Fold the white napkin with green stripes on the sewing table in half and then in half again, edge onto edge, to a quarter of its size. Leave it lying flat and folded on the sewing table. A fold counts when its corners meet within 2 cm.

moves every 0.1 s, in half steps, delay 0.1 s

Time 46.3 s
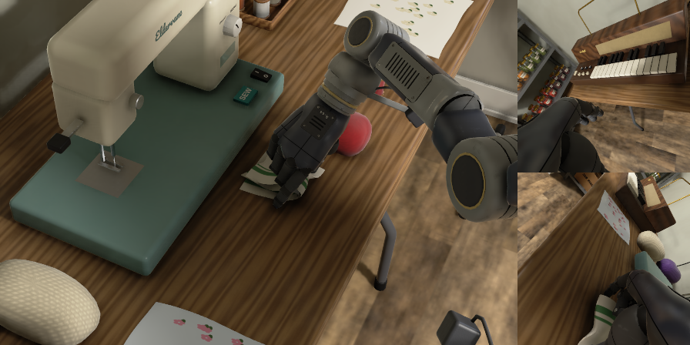C546 R522726464479597513442499418050t515502625i515590625m506544574r490540566l479539559e573667413 L530674312500600500594500534096t515512623i521394624m504394625r487393622l472396602e611674304

R503504496
Rt502503500
R503494496
R503482494
R501466496
R501450496t500500499
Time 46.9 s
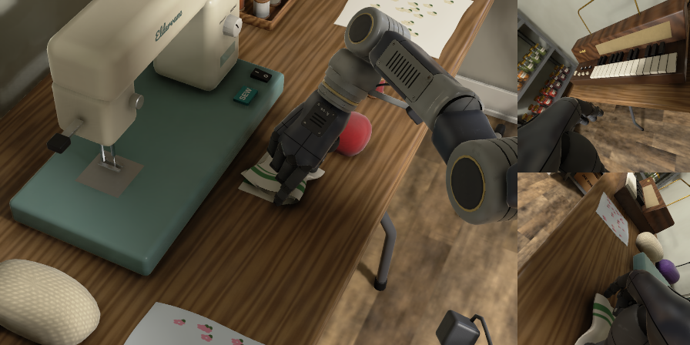C546 R522724464480597513443499418047t517505625i515590625m506544574r490540566l479539559e573668412 L530674312500600500594500534096t515512623i521394624m504394625r487393622l472396602e611675304

R500446498t499498500
R502452498t498498500
R502468498
R502486498
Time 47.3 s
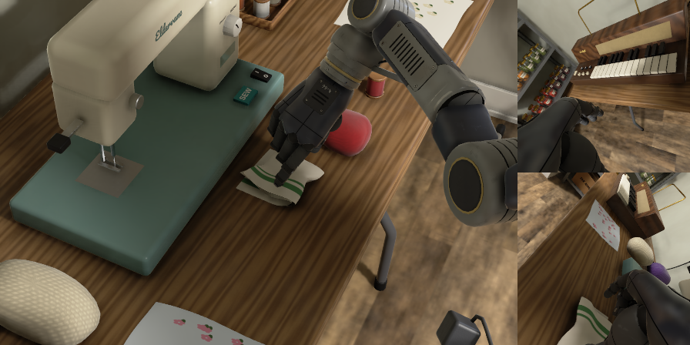C546 R522714464479597513442498418049t515503625i515590625m506544574r490540566l479539559e573668412 L530674312500600500594500534096t515512623i521394624m504394625r487393622l472396602e611674304

hold
hold
Rt502501500i500502500
Rt525515500i502515497m499500512r500499503l500500501
Rt550540490i505529491m498520541r499505528l500500512
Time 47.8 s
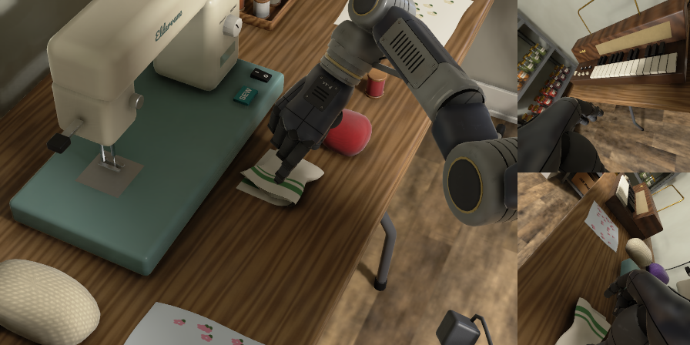C546 R522713464479597512443498418049t517504625i515592625m506544574r490540566l479539559e572667412 L530674312500600500594500534096t515512623i521394624m504394625r487393622l472396602e611674304

Rt554564472i508540481m497570548r495541553l494515536
Rt527576456i509534480m499602518r493587540l484555540
Rt491566458i507520485m500584490r494598503l480580514
Rt481540473i504508492r497561483l485564493
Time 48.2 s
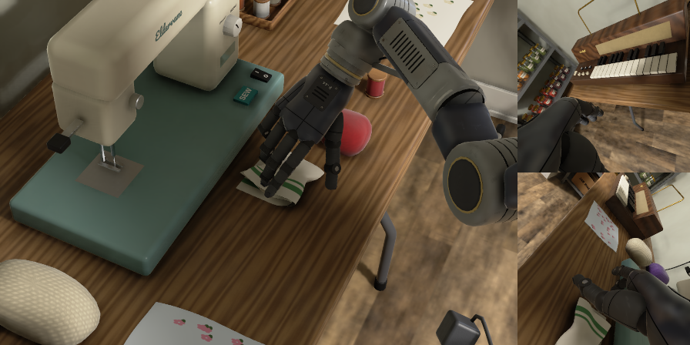C546 R522713464479597512442498418040t576576592i524636606m504626621r484600622l468571604e572667412 L530674312500600500594500534096t515512623i521394624m504394625r487393622l472396602e611675304

Rt490515489i502503496m501512490l496533482
Rt494505497i501505495m500506494r500507493l501511490
Rt504497502i500501499m500502498r500502498l500502498
Rt505497501i500501499m500501499r500502498l501501498
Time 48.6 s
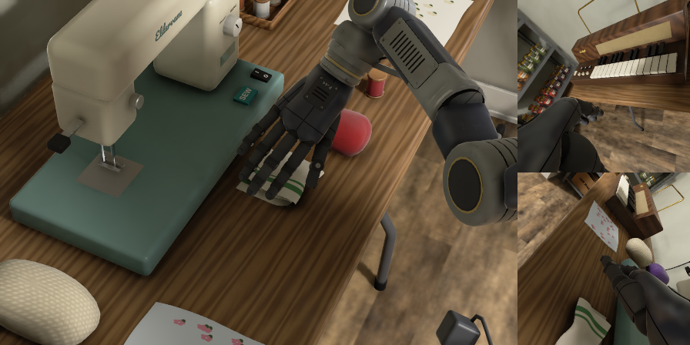C546 R522713464479597512443498418027t559603574i526639602m504651604r483641601l460622586e572667412 L530674312500600500594500534096t515512623i521394624m504394625r487393622l472396602e611675304

Rt505497501i500501499r500501499l500501499
Rt505498500i500501499r500502498l500502498
Rt504498500r500502498l500501500
Rt504498500i500501499l500500499
Rt504498500r500501499
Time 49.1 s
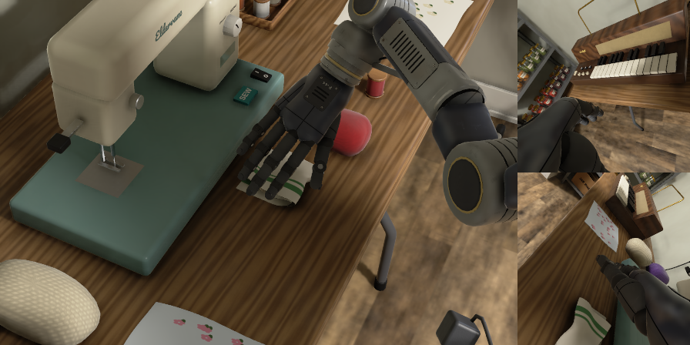C546 R522713464479597512443498418032t566598576i526640602m504651604r483643600l460623585e572667412 L530674312500600500594500534096t515512623i521394624m504394625r487393622l472396602e611675304

Rt504497500r500501499l500500499
Rt504497500l500500501
Rt505497500i500501499l500500501
Rt505498499r500501499
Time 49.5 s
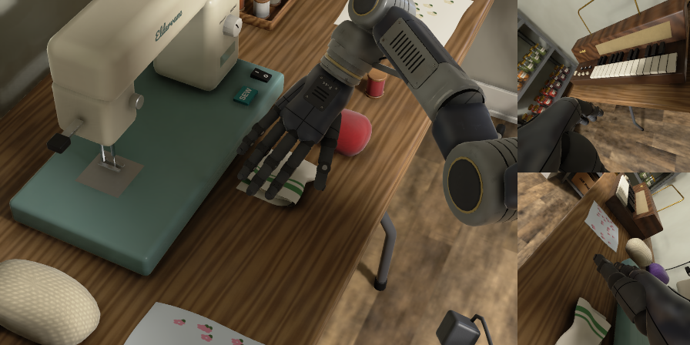C546 R522713464479597512443498418035t570596576i526641601m504651604r482644598l460623584e572667412 L530674312500600500594500534096t515512623i521394624m504394625r487393622l472396602e611675304

Rt505498499l500501499
Rt504497500i500501499l500501499
R505500497500506502500t504497500r500501499
R513506494495520505500t504497500l500501499
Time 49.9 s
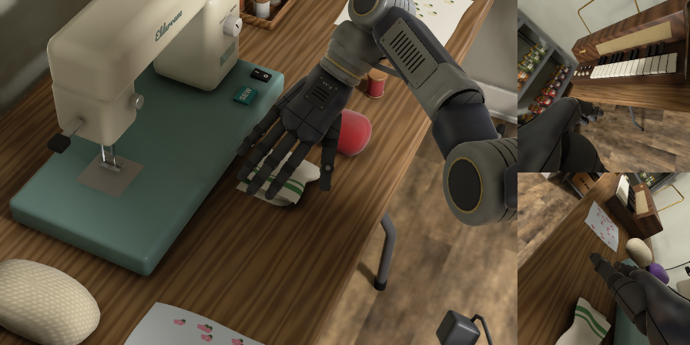C546 R522713464479597512443498418039t576592575i527641600m504651604r482645597l460623585e572667412 L530674312500600500594500534096t515512623i521394624m504394625r487393622l472396602e611675304

R520510489490530509500t504497500i500501499
R524512488490534511500t504497500r500501499
R524512488490534511500t504497499
R522512487490534511500t504497499i500501499
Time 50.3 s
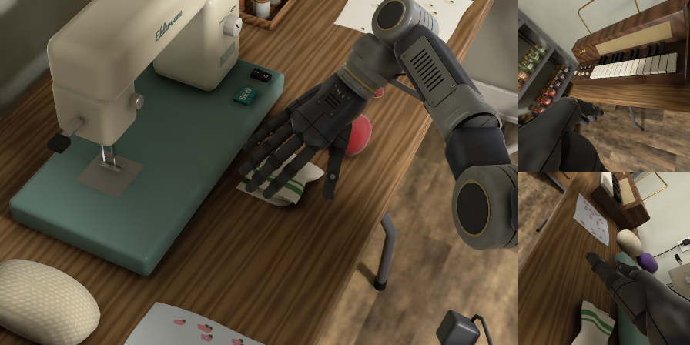C546 R525715462476596511428490432043t581589575i527642599m504651604r482646596l460624584e576673405 L530674312500600500594500534096t515512623i521394624m504394625r487393622l472396602e611675304

R520512487490534511500t504497499
R522514487490534511500t504496500r500501499
R522514487490536511500t504496500i500501499
R520512487490536511500t504496500
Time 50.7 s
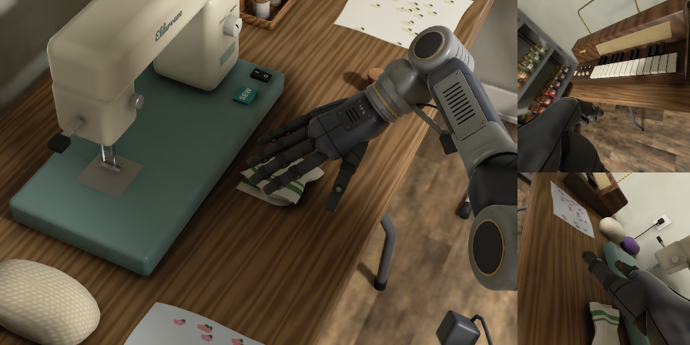C546 R530718459472595511414479454047t585585574i527643598m504651604r482647595l460624584e580679396 L530674312500600500594500534096t515512623i521394624m504394625r487393622l472396602e611674304

R520512487490534509500t504496500
R520514487490534509500t504496499i500501499r500501499
R518516487490534511500t504497498
R516516486490534511500t504496499
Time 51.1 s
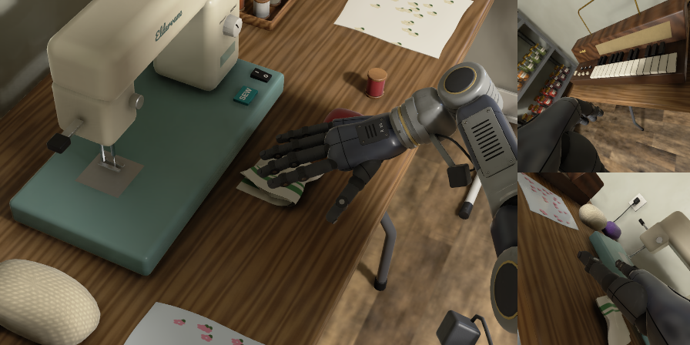C546 R534722457468594512406471481052t590580574i527644597m504651604r482648594l460624584e585683385 L530674312500600500594500534096t515512623i521394624m504394625r487393622l472396602e611674304

R516516486490534511500t504496499i500501499r500501499
R513516484492534511500t504496499
R511518484492534511500t504496498
R507520485490534511500t504496498i500501499
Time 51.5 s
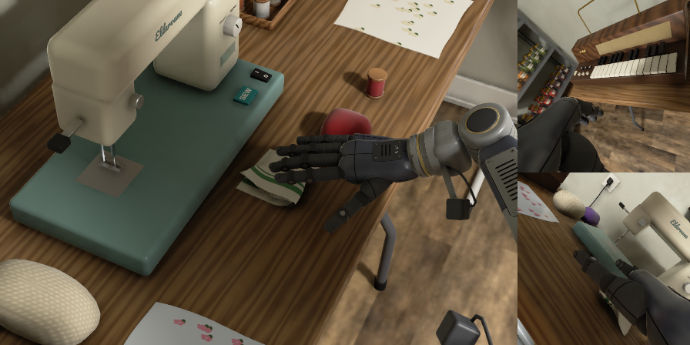C546 R536725454464592514408463508057t595576572i527645595m504651604r482649593l460624584e592686374 L530674312500600500594500534096t515512623i521394624m504394625r487393622l472396602e611674304

R505522485490534511500t504496499
R503524482490536511500t503496499
R503524482490536511500t503496499i500501499
R501522482490534509500t503496499
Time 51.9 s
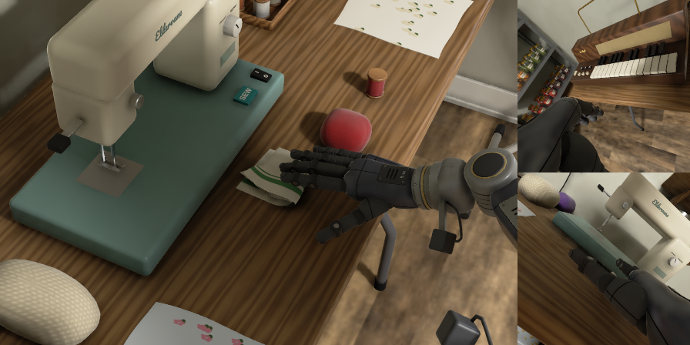C546 R537731451461591517417458535063t599571570i527646594m504651604r482649593l460624584e603686364 L530674312500600500594500534096t515512623i521394624m504394625r487393622l472396602e611674304

R500518486493528507500t503496499
R501510492497516506500t503496499
Rt503496499i500501499
Rt503496499
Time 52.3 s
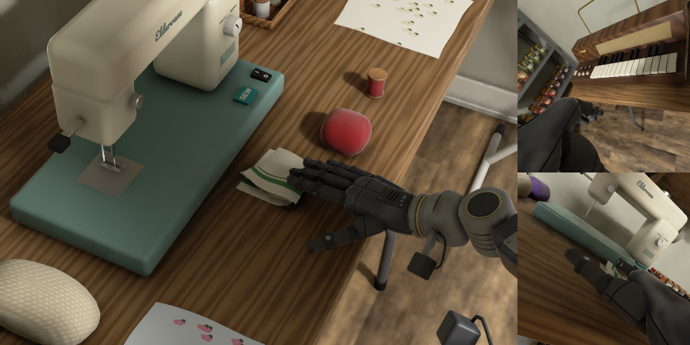C546 R537735448460589520428456553067t603566569i527646594m504651604r482649593l460624584e610684359 L530674312500600500594500534096t515512623i521394624m504394625r487393622l472396602e611674304

R502498500t503496498
Rt503496498
Rt503496498i500501499
R502498500t503496498
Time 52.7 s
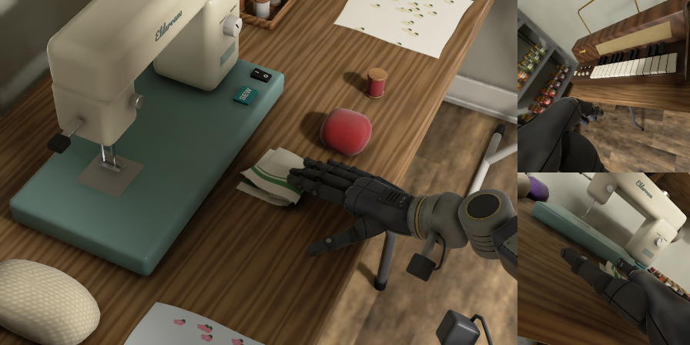C546 R537735448460589520428456553073t606561567i527647593m504651604r482649593l460624584e611684359 L530674312500600500594500534096t515512623i521394624m504394625r487393622l472396602e611674304

Rt503496498
R502498500t502496499
Rt502496499
Rt502496499
Rt503496498i500498502m500498502r500499501l500501499
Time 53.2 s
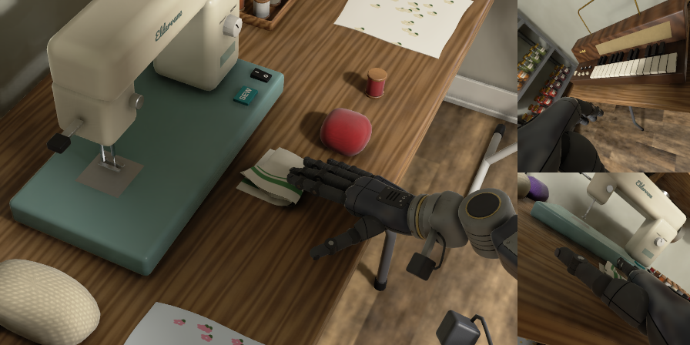C546 R537735448460589520428456553079t610555565i527647592m504651604r482649593l460624584e610684359 L530674312500600500594500534096t515512623i521394624m504394625r487393622l472396602e611674304

Rt502496498i499498502r501498502l501499502
Rt502496498i499499502m500498502r501498502
Rt501497499i499498502m500498502
Rt502497498i500498502m500498502r500501499l501499502
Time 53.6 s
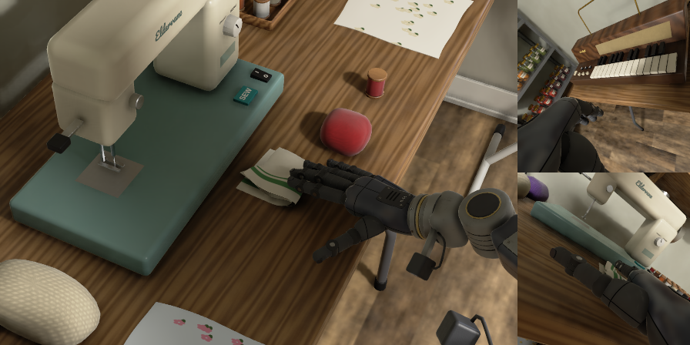C546 R537735448460589520428456553081t613550563i526644597m504649606r483644599l461623585e610684359 L530674312500600500594500534096t515512623i521394624m504394625r487393622l472396602e611674304

Rt502496498i500498502m500498502r500501499
Rt502496498i500499501m500498502l500499502
Rt502495498i500499501m500498502r500501499l500501499
Rt502495498l500501499
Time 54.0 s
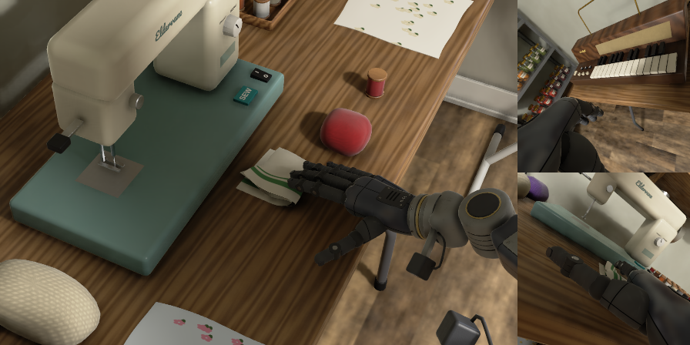C546 R537735448460589520428456553083t615546560i526642599m504647608r483644599l462621588e610684359 L530674312500600500594500534096t515512623i521394624m504394625r487393622l472396602e611674304

Rt502495498l500499501
Rt502495498i500499501l500499501
Rt502495498
Rt501495499l500499501
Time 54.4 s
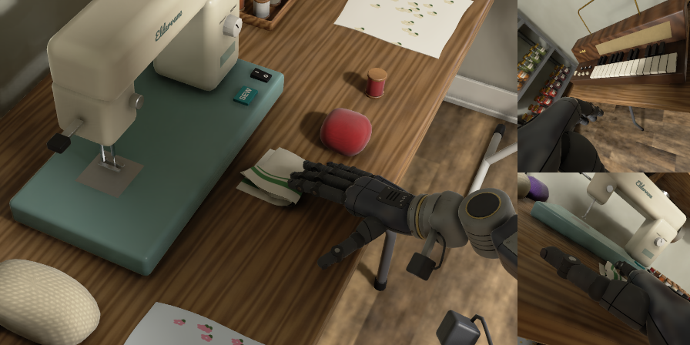C546 R537735448460589520428456553088t617540558i526641600m504645610r483645598l462621588e610684359 L530674312500600500594500534096t515512623i521394624m504394625r487393622l472396602e611674304

Rt501495499i500499501
R504498501503500492500t501495498
R508500503507500485500t502495497l500499501
R506504501506500489500t501495497i500499501l500499501
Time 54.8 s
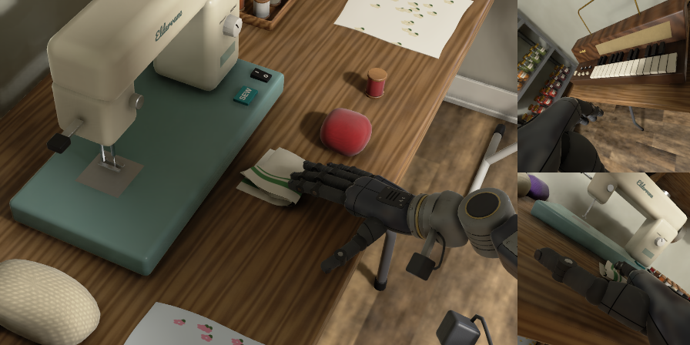C546 R537735448462590521427457553093t619535557i526640601m504645610r483645598l462620589e610684359 L530674312500600500594500534096t515512623i521394624m504394625r487393622l472396602e611674304

R502512498t501495497
R501516496t501496497
R499514496t501498499i500499501
R499512496t501499499
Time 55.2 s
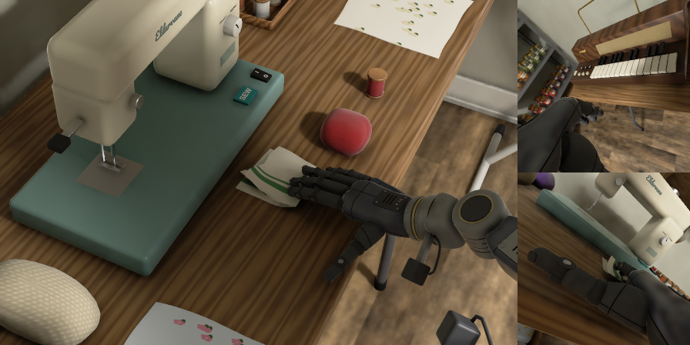C546 R538737449466591523425459552096t620529553i526639602m504645610r483645598l462619590e611684359 L530674312500600500594500534096t515512623i521394624m504394625r487393622l472396602e611674304

R499512496t501497498
R501510496t501495499i500499501
R500508498t500495499
R500504498t500495499
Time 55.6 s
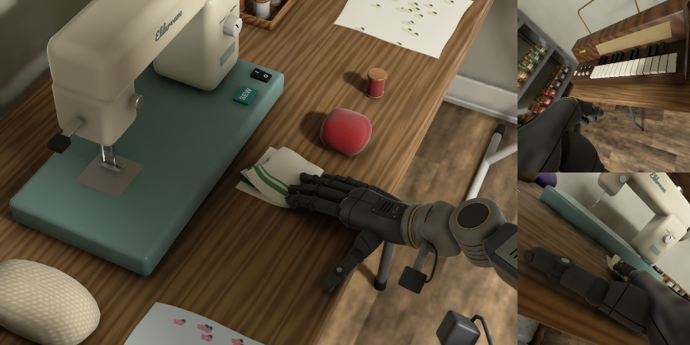C546 R537740448466591523425459552096t621526551i525638603m504645610r483645598l462619590e610684359 L530674312500600500594500534096t515512623i521394624m504394625r487393622l472396602e611674304

Rt501495498i500499501
R502500498t501495497
Rt501495497
Rt500495498
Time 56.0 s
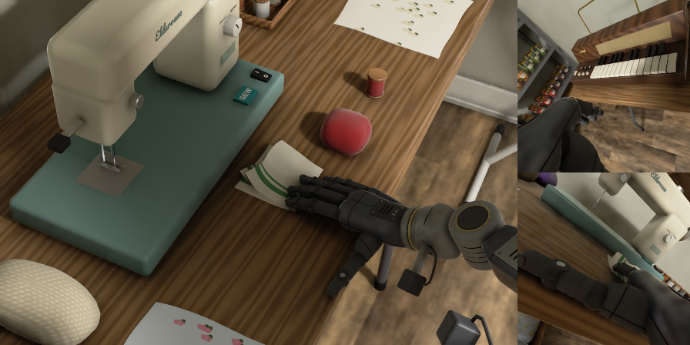C546 R537741448466591523425459552096t622519549i525637604m504646609r483645598l462619590e610684359 L530674312500600500594500534096t515512623i521394624m504394625r487393622l472396602e611674304

Rt500495498i500499501
Rt500495498
Rt500495497
Rt500495497
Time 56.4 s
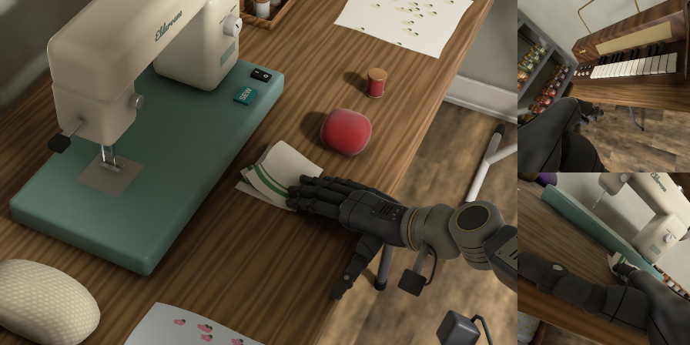C546 R537741448466591523425459552096t622513546i525636604m504647609r483645598l462619590e610684359 L530674312500600500594500534096t515512623i521394624m504394625r487393622l472396602e611674304

hold
Rt500498498
R502502498
Rt500499499
Rt500499499
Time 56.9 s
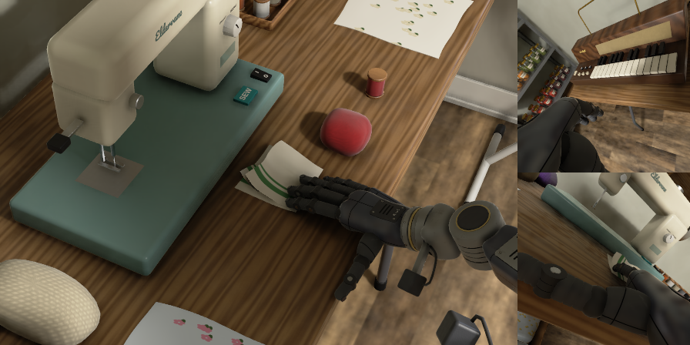C546 R537741448466591523425459552096t622509543i525636604m504647608r483645598l462619590e610684359 L530674312500600500594500534096t515512623i521394624m504394625r487393622l472396602e611674304

R502500498500498498500t500499499
Rt500499499
Rt500499499
hold
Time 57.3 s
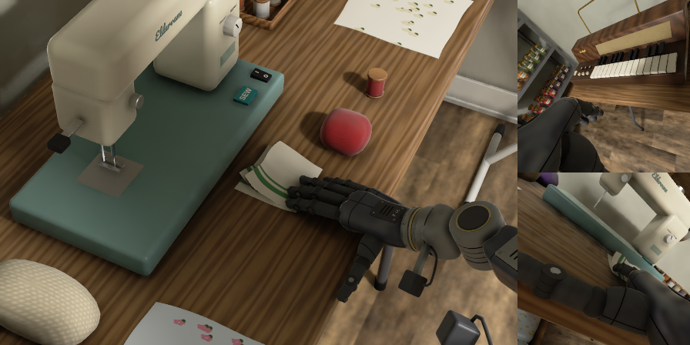C546 R537741448466591523424459551096t622507542i525637604m504647608r483645598l462619590e610684359 L530674312500600500594500534096t515512623i521394624m504394625r487393622l472396602e611674304

R500492498
R502474498t500500499
R499454504498500498500
R492436515497500491500i500499501
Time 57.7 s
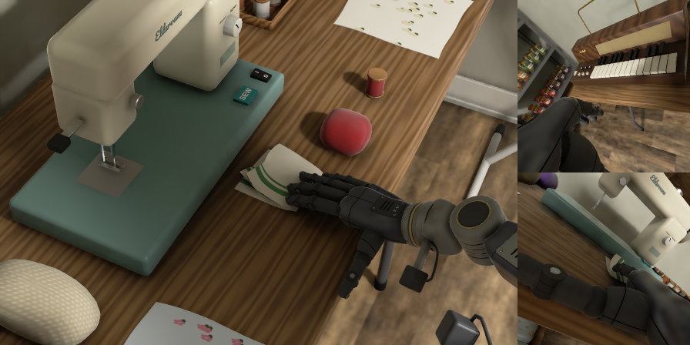C546 R537737448467592523424460551096t622507541i525636605m504646610r483645598l462619590e611684359 L530674312500600500594500534096t515512623i521394624m504394625r487393622l472396602e611674304

R483428530496498485500
R488450526498498488500t500500499
R498480514499500494500i500499501
hold
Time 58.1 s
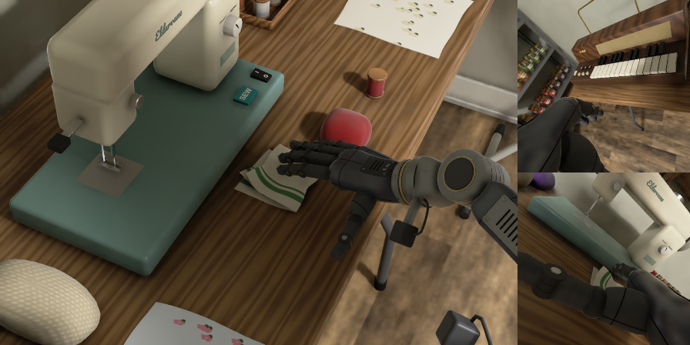C546 R534726452474594521420467551096t622507540i525635605m504645610r483645598l462619590e606685363 L530674312500600500594500534096t515512623i521394624m504394625r487393622l472396602e611674304

Rt500501500
Rt500501500
R496490510499498494500
R492478527497496483500t500500499
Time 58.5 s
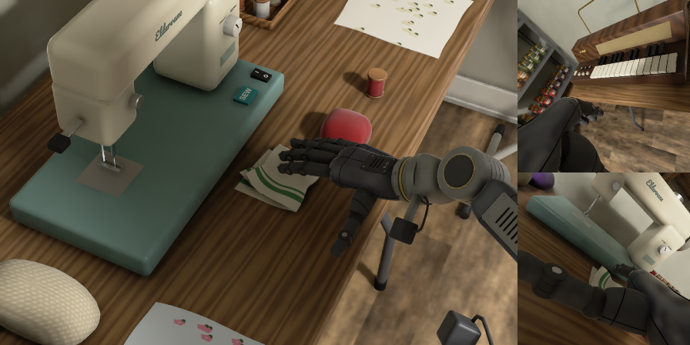C546 R535726453475595520420468551096t622508539i525635606m504645610r483645598l462619590e606685363 L530674312500600500594500534096t515512623i521394624m504394625r487393622l472396602e611674304

R487466542494496475500
R486462548495498469500
R488460549495498469500t500500499
R488460547495496471500
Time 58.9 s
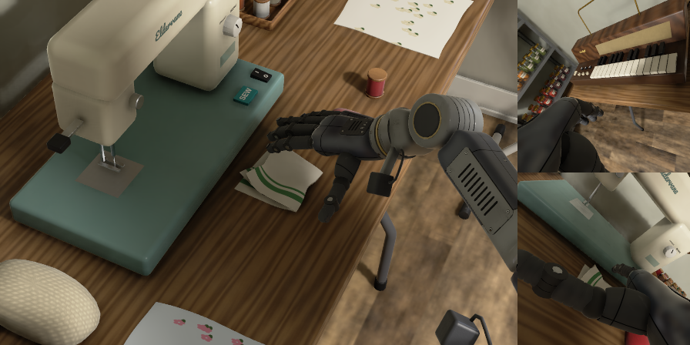C546 R532719462494598516414487550096t622508538i525635606m504645610r483645598l462619590e592686373 L530674312500600500594500534096t515512623i521394624m504394625r487393622l472396602e611674304

R489464541494496473500
R490470535496496477500
R494478523497498483500
R498488510
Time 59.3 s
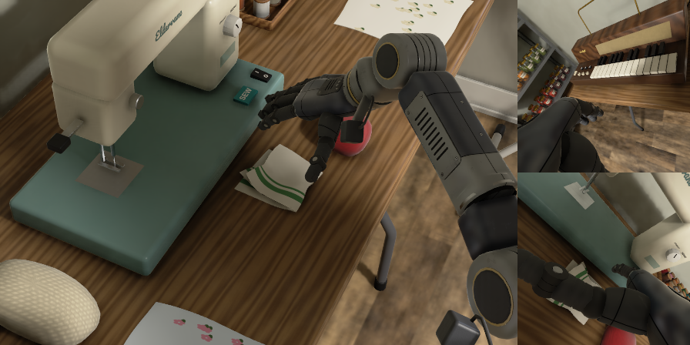C546 R530712471512598512412505547096t622508538i525635606m504645610r483645598l462619590e578681386 L530674312500600500594500534096t515512623i521394624m504394625r487393622l472396602e611674304

hold
hold
hold
hold
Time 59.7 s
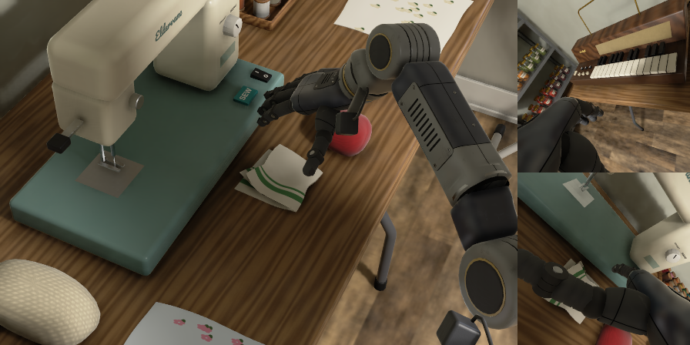C546 R530711471514598512412507547096t622508538i525635606m504645610r483645598l462619590e576680388 L530674312500600500594500534096t515512623i521394624m504394625r487393622l472396602e611675304

Rt497495514i498496503m500493505r500498502
Rt479483546i495488510m499456516r500480516l501492507
Rt450478567i492478514m500413498r503430521l505459516
Rt418484566i492476514m502413466r506403490l514428498
Rt417496541i495482508m503446450r506423454l515431466
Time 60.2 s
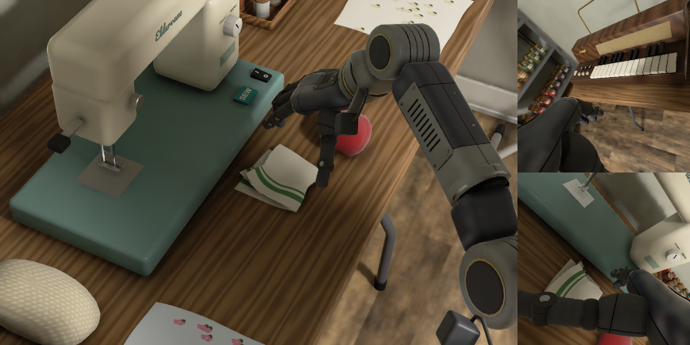C546 R530712471514598512412507547096t603491582i520624615m503598625r484618617l463606599e576680388 L530674312500600500594500534096t515512623i521394624m504394625r487393622l472396602e611674304

Rt445503517r504464452l506461456
Rl504490471
Rt489502500m500499496r500499493l503500492
Rt494501500r500500494l502501497
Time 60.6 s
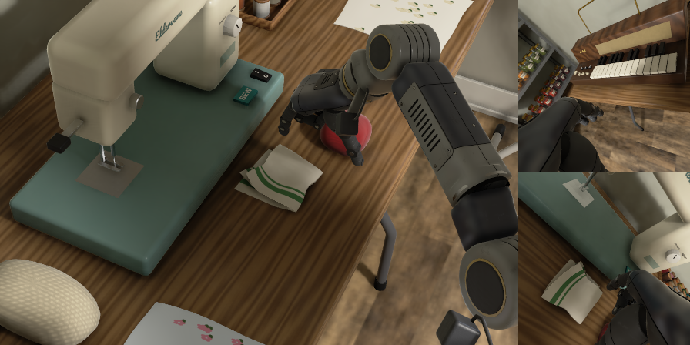C546 R530712471514598512412507547073t521487623i515605623m506544576r490540572l477538563e576680388 L530674312500600500594500534096t515512623i521394624m504394625r487393622l472396602e611674304

hold
Rr500500498l501500498
Rr500500499l500500499
hold
hold
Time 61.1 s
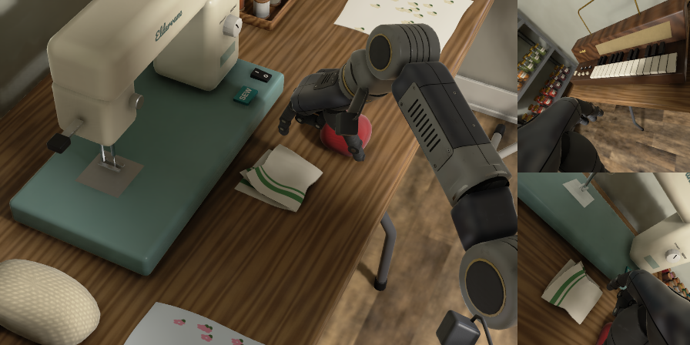C546 R530712471514598512412507547072t515488623i515605623m506544574r490540566l479539559e576680388 L530674312500600500594500534096t515512623i521394624m504394625r487393622l472396602e611674304

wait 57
R496498501499514504500t500514502i500484502
R488500502498530510500t500518502i500481502
R486500502498536512500i500483501
R485498504496536512500t500511500i500487500
